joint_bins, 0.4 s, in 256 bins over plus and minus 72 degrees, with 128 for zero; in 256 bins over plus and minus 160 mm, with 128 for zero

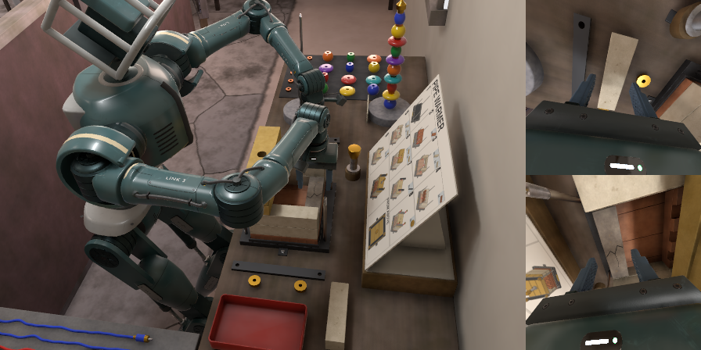R joints 90 11 -92 84 -90 88 -17, 464 11 106, 0 0 -100, -100 0 0, 60. L joints 97 56 -113 109 -92 73 -119, 432 259 44, 1 0 -100, 13 -99 0, 60. Torso joints 365. Base. Camera 572 -861 955, -20 71 -68, 98 19 -9

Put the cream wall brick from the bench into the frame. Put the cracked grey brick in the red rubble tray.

121 127 123 126 122 121 128 140 122 126 126 125 124 123 129 140 128 128 128 128
